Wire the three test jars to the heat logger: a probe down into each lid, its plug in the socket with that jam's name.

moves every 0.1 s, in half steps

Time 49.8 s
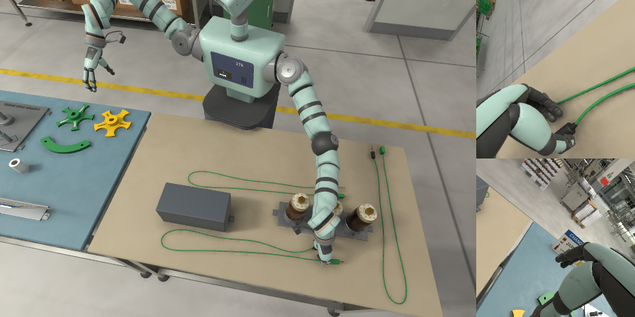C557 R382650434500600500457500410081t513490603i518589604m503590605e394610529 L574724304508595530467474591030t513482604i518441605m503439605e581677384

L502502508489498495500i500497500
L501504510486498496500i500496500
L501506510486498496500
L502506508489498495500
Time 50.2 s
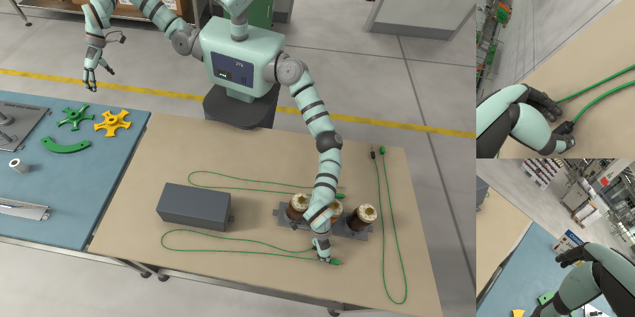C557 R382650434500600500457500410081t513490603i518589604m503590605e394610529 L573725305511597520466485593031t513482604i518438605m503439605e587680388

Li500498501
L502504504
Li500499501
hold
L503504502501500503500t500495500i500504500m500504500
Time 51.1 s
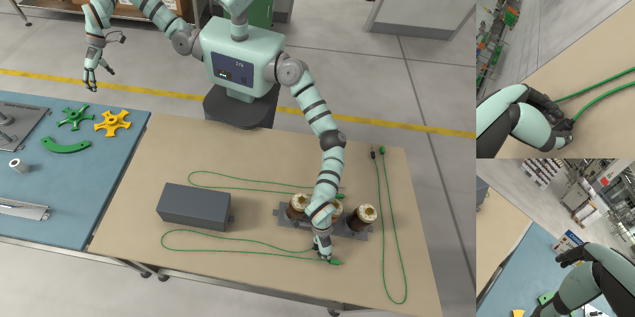C557 R382650434500600500457500410081t513490603i518589604m503590605e394610529 L574725306506599514465489593019t513476605i517445605m503444605e591682391

Lt500496500i500506500m500504500
Lt500496500i500506500m500505500
Lt500501500i500506500m500499500
Li500506500m500499500
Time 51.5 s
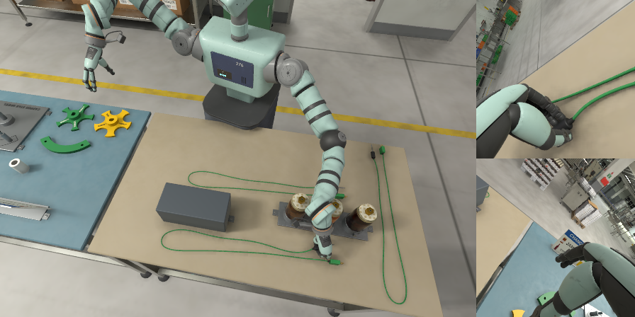C557 R382650434500600500457500410081t513490603i518589604m503590605e394610529 L574725306506599514464489593015t513476605i517450606m503446605e591682391

Lt500494498i500503498m500502499
Lt501486496i500505497m500505498
Lt502481494i500507496m500506498
L501500503t502483495i500508497
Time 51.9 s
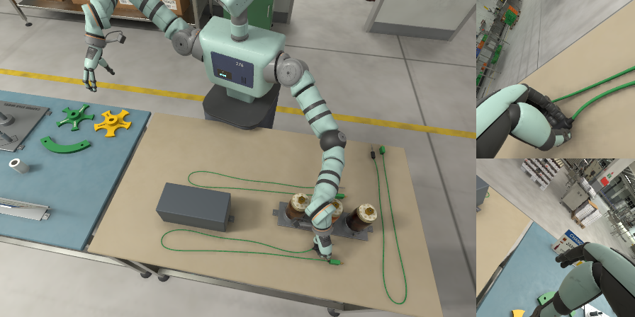C557 R382650434500600500457500410081t513490603i518589604m503590605e394610529 L574726306506599514464489593012t513473604i518451605m503448605e591682391

L501498503
Lt502485495i499509497
hold
hold
hold
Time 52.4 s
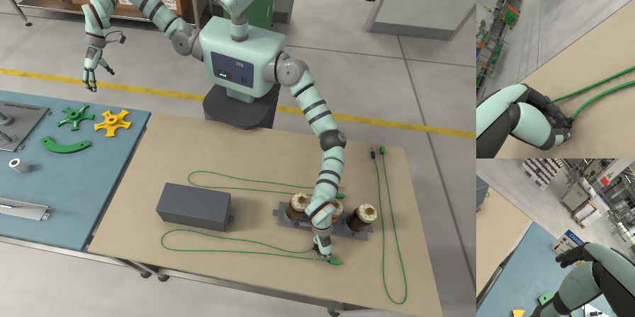C557 R382650434500600500457500410081t513490603i518589604m503590605e394610529 L574725306506599514464489593012t513473604i518450605m503447605e591682391

L501494503
L501476503
L502452501499500502500
L501430503489504510500
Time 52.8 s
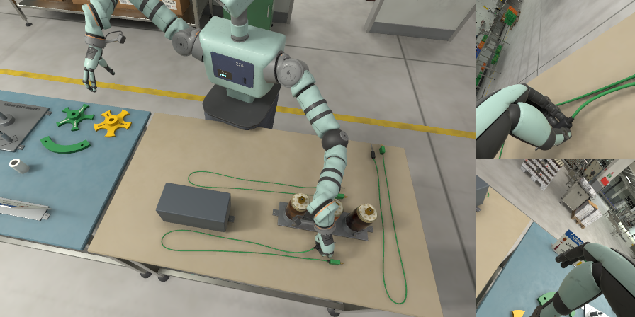C557 R382650434500600500457500410081t513490603i518589604m503590605e394610529 L574719306504599513465489593011t513473604i518450605m503448605e592680391

L501418506479508518500
L504422509473512528500
L506428509471514536500
L506428506473514540500
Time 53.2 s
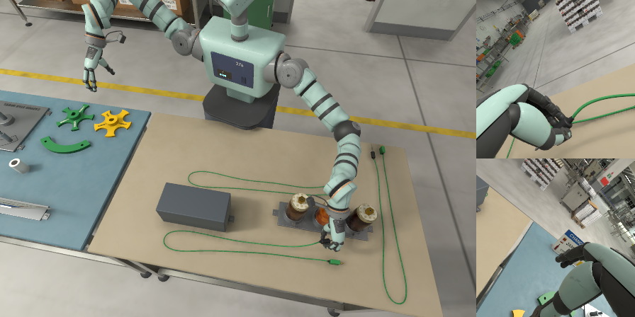C557 R383650434500600500457500410081t513490603i518589604m503590605e394610529 L574702307482598493474502597011t513473604i518450605m503448605e604677398

L504430505475514541500
L503432507478514543500
L505432508481516545500
L504436509485514547500
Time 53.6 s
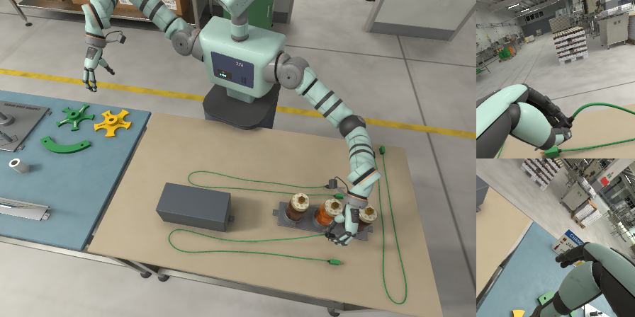C557 R382650434500600500457500410081t513490603i518589604m503590605e394610529 L574689307454587483483510598011t513473604i518450605m503448605e611677405

L499442513489514548500
L495454520494514548500t500486495
L488466530497514550500
L479478541502514550500
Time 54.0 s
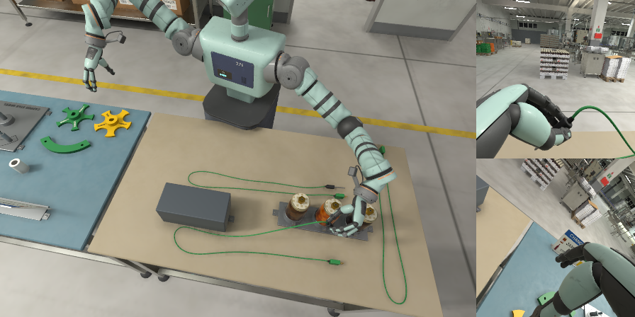C557 R382650434500600500457500410081t513490603i518589604m503590605e393610529 L571677313420559487490509599011t513473604i518450605m503448605e612683408

L474484550505514548500
L472480553511516547500
L473472551514516546500
L473466547516514546500e492526514
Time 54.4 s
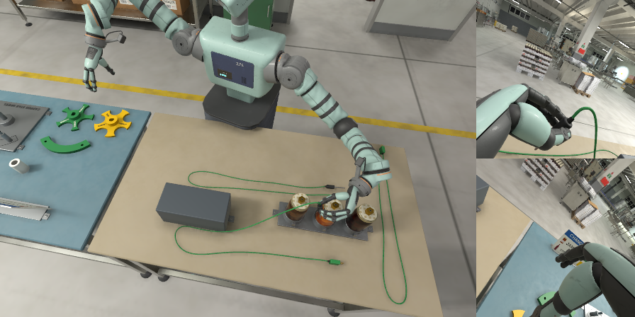C557 R383650434500600500457500410081t513490603i518589604m503590605e394610529 L565671324404528500499499600011t513473604i518450605m503448605e611690414

L473464547520516543500e493522512
L470482552522514537500
L469502554520512529500
L478518538513508517500
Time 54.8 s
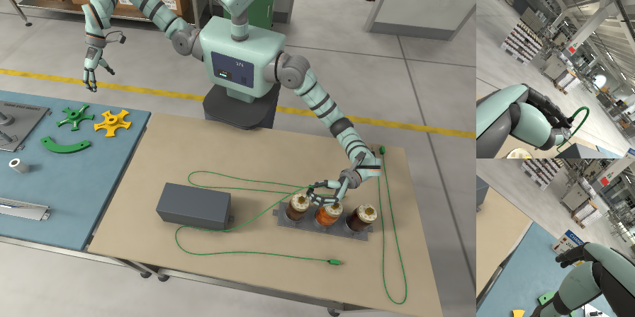C557 R382650434500600500457500410081t513490603i518589604m503590605e393610529 L558668335401502511511485598011t513473604i518450605m503448605e611696419

L490524520505504508500
L496514507
hold
hold
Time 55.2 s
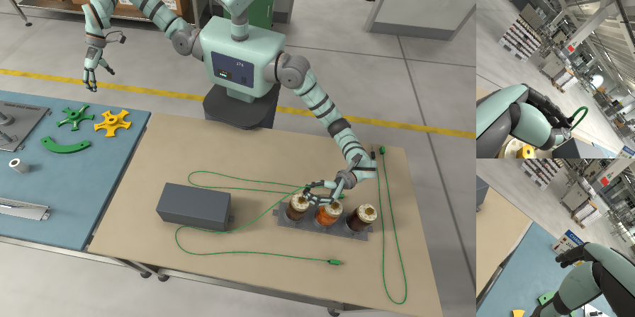C557 R382650434500600500457500410081t513490603i518589604m503590605e393610529 L558671336401500512512484598011t513473604i518450605m503448605e610699421

hold
hold
hold
L501498503499500497500
L501502503499500490500
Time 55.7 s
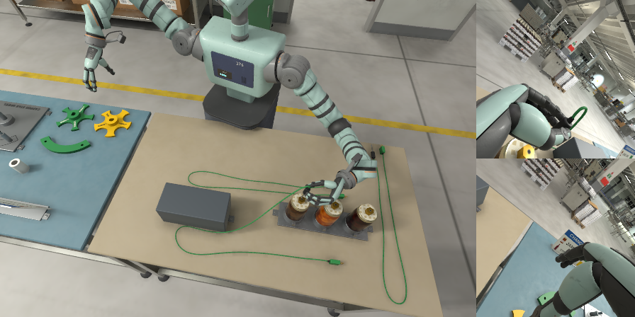C557 R382650434500600500457500410081t513490603i518589604m503590605e393610529 L558672336401502512512484598011t513473604i518450605m503448605e610699421

L501504503500500486500
L501504503499500490500
L501504503
L501506503
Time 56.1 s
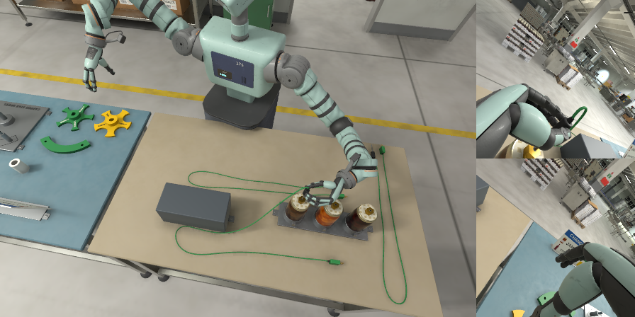C557 R382650434500600500457500410081t513490603i518589604m503590605e393610529 L558674336401508512511484598011t513473604i518450605m503448605e612697421

L501508503
L501506503
L501506503t501487496m501506498
L501506503
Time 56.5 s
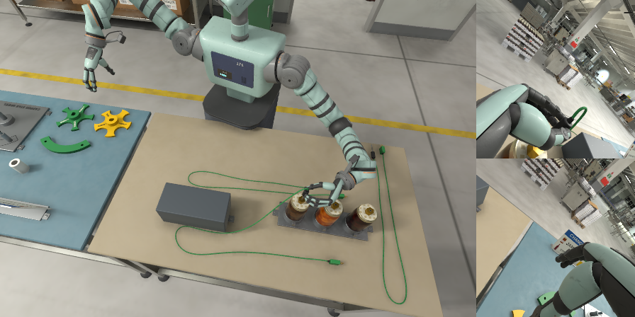C557 R382650434500600500457500410081t513490603i518589604m503590605e393610529 L558676336401508512511484598011t513473604i518450605m504448605e611698422

L499506502
L499506502
L501506503
L501506503
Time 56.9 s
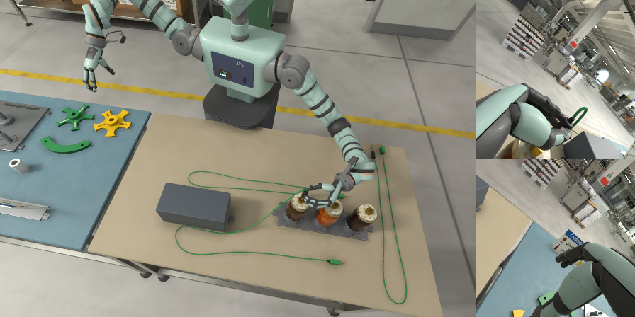C557 R382650434500600500457500410081t513490603i518589604m503590605e393610529 L558678336401508512511484598011t513473604i518450605m504448605e610699422

L501506503
hold
hold
hold
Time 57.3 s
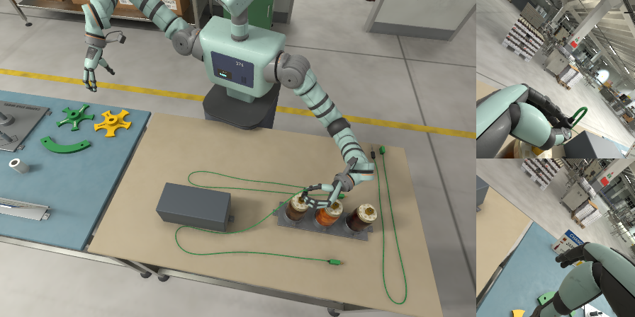C557 R382650434500600500457500410081t513490603i518589604m503590605e393610529 L558679336401508512511484598012t513473604i518450605m504448605e610700423

hold
L499494502498500496500t500491498i500506498m500503499
L499492502494502491500t500498500i500501500m500501500
L499488502487506483500t500501500i500499500m500499500
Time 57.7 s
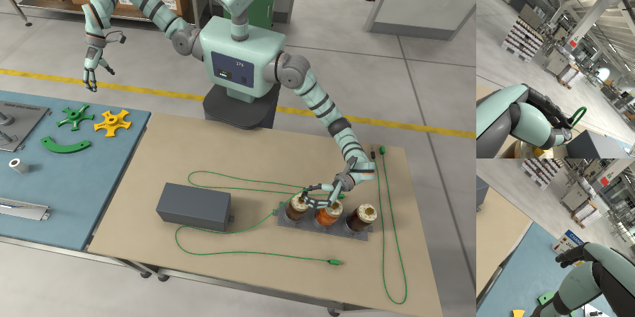C557 R383650434500600500457500410081t513490603i518589604m503590605e393610529 L558679336402513513511487598013t513474605i518450605m504448605e610699422

L499482502481508474500t500501500i500498500m500498500
L498480503475510465500t501502500i500498500m500497500
L495478504473512457500t501502500i500497500m500497500
L496478502474512455500e511460474
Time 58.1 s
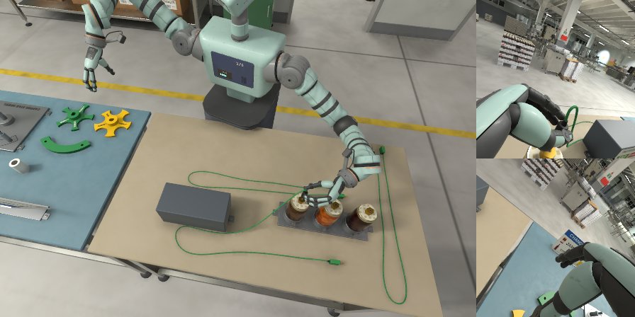C557 R382650434500600500457500410081t513490603i518589604m503590605e394610529 L557676336411543515518502598018t513477605i518447605m504445605e613692418

L496478502474512455500i500497500e509460475
L496478502476512455500t500501500i500497500e510456476
L495480504477512453500
L492486505480514452500t499500500
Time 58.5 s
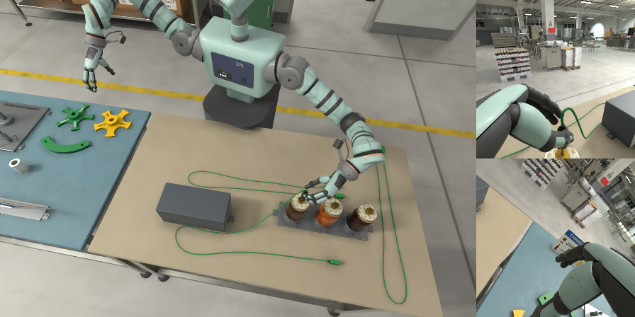C557 R382650434500600500457500410081t513490603i518589604m503590605e394610529 L557673336434574512530511595021t513477605i518444605m504444605e615683413

L492488505480514452500
L493492503481512451500
L493492503484512450500
L492494505486512451500e498448480
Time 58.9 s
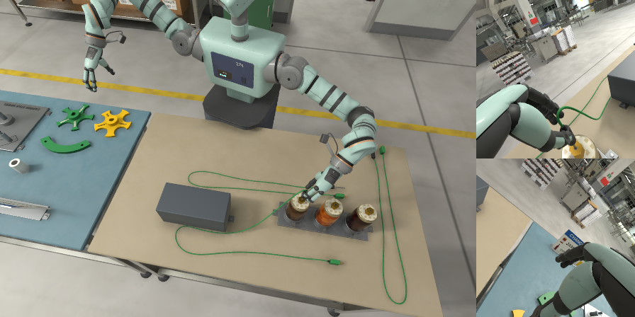C557 R382650434500600500457500410081t513490603i518589604m503590605e394610529 L556673336467594506543509590021t513477605i518444605m504444605e617670409

L492494505488512450500e496450481
L492494505489512453500e490452478
L495494504491510461500
L498496503495506478500
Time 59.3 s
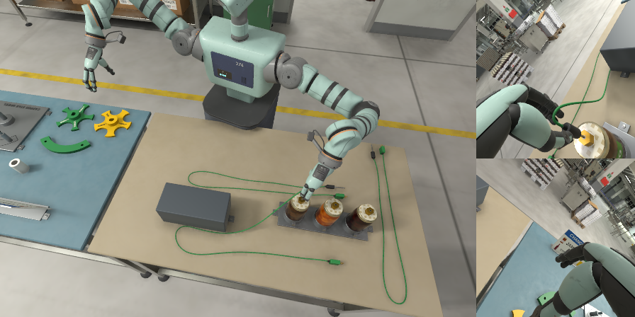C557 R382650434500600500457500410081t513490603i518589604m503590605e394610529 L556673337499600500552501586021t513477605i518444605m504444605e615660405

hold
L501496503500500500500
hold
Lt500496500i500503500m499502500
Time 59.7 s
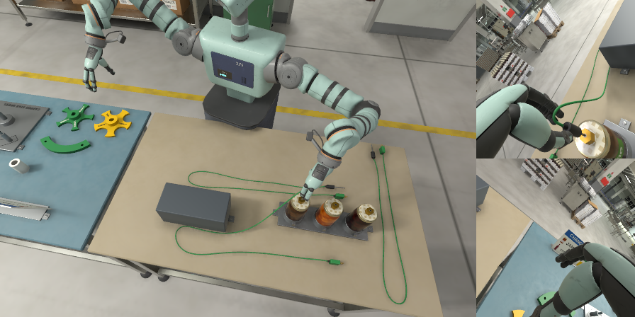C557 R383650434500600500457500410081t513490603i518589604m503590605e394610529 L556673337500600500552500585021t513477605i518444605m504444605e615659404

L499498502t500494500i500505500m499505500
Lt500494500i500505500m500505500
Lt500494500i500506500m500505500
Lt500494500i500506500m500505500
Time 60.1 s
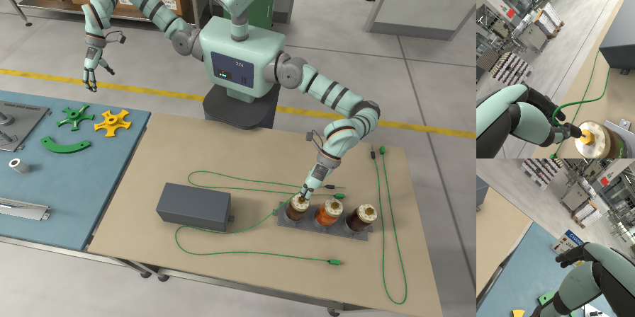C557 R382650434500600500457500410081t513490603i518589604m503590605e393610529 L556673337500600500552500585008t513470605i518450606m503450605e615659404

Lt500494500i500506500m500505500
Lt500499500i500506500m500505500
Lt500500499i500506499m500505500
Li500507499m500505500
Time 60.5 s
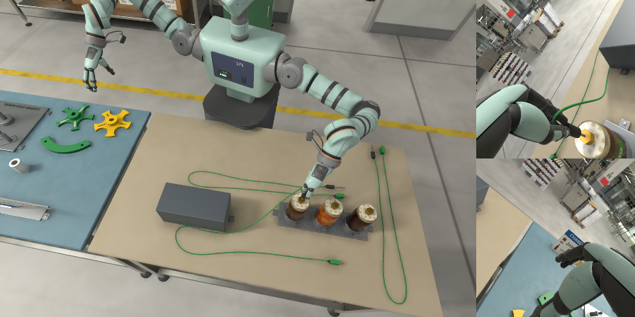C557 R382650434500600500457500410081t513490603i518589604m503590605e393610529 L556673337500600500552500585001t512469605i518456606m503456605e615659404

Li500502499m500505500
Lm500505500
Lt501494499i499502499m500501499
Lt501492498i499505499
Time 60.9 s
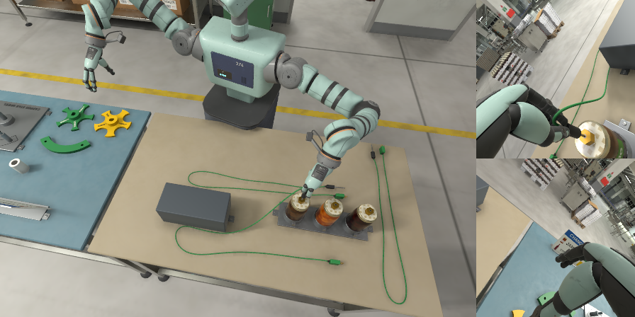C557 R382650434500600500457500410081t513490603i518589604m503590605e394610529 L556673337500600500552500585000t512470605i518457605m503460605e615659404

Lt501492498m500500499
Lt501492497i499506498
Lt502490497i499507497m500502499
L501498503t502489497i499508497
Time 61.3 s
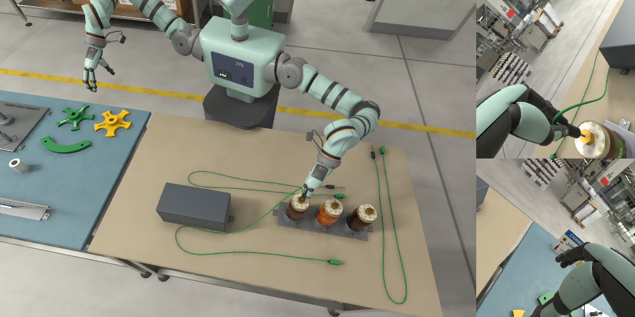C557 R382650434500600500457500410081t513490603i518589604m503590605e393610529 L556673337500600500552500585000t512468604i517458605m503460605e615659404

hold
Lt502490497
L502500501t502490497m501503499
L502504501
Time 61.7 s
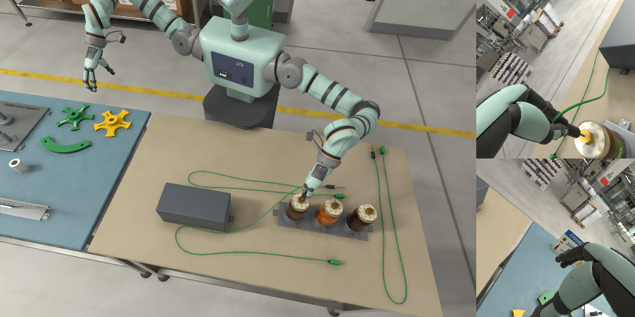C557 R382650434500600500457500410081t513490603i518589604m503590605e393610529 L556673337500600500552500585000t512467604i517459605m503460605e615659404

L502510501t502489496i500508497
L502520501t502487496
L502524501t502486495i499509496m500504498
L500530500t502486495
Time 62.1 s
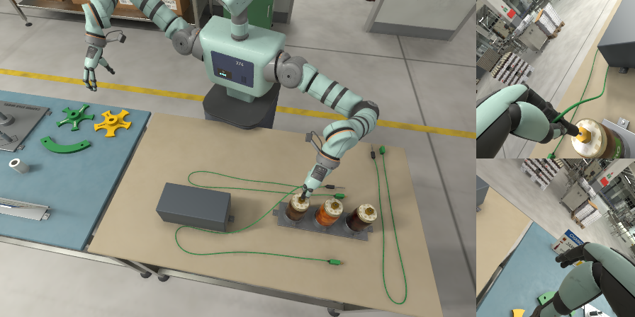C557 R382650435500600500457500410081t513490603i518589604m503590605e393610529 L556676337500600499552501585000t511465604i517464603m504462604e616661405

L499534497
L500532496i499505498m500502499
L500526496
L499520497
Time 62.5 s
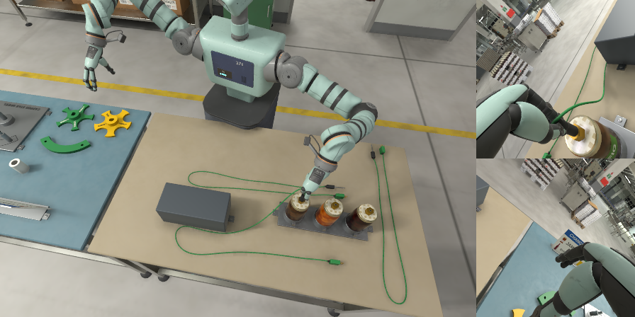C557 R382650435500600500457500410081t513490603i518589604m503590605e393610529 L556680338500600499552501585000t510465604i517464603m503463603e616664406

hold
hold
L500498496t504489496i500502499m500499500
L500480496t503501499i501490502m500489502
L500456496t503515501i501479504m499478503
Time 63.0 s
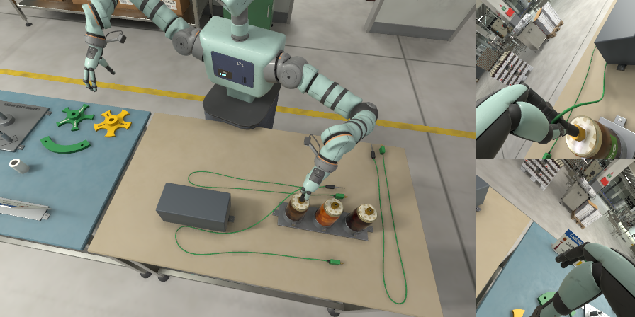C557 R382650434500600500457500410081t513490603i518589604m503590605e393610529 L556679337500600500552500585000t510466604i517463603m503460604e616662405

L500432496t503519500i501473502m500477501e492460486
L502416497499496497500t502520500i500475500m501482500e489450484
L511412490499492497500t501510500i500488499e484444481
L528432466499488494500t500504500e476462474
